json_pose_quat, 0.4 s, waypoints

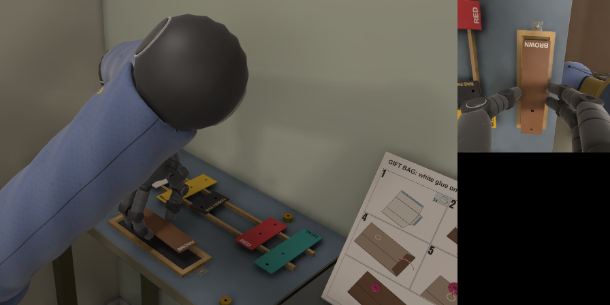R 501 -82 53, 1 -1 -100, -97 -25 0, 46, tips 0 -35 177, 15 33 178, -15 34 178. Base. Camera 90 -1007 775, 46 74 -48, 86 -51 4
{"arm": {"position": [0.501, -0.082, 0.053], "rotation": [0.001, 0.791, -0.612, 0.005], "gripper": 0.046, "thumb": [0.000, -0.035, 0.177], "index": [0.015, 0.033, 0.178], "middle": [-0.015, 0.034, 0.178]}, "base": [0.000, 0.000, 0.000]}

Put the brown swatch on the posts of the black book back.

{"arm": {"position": [0.502, -0.082, 0.044], "gripper": 0.045, "thumb": [0.000, -0.034, 0.177], "middle": [-0.015, 0.033, 0.178]}}
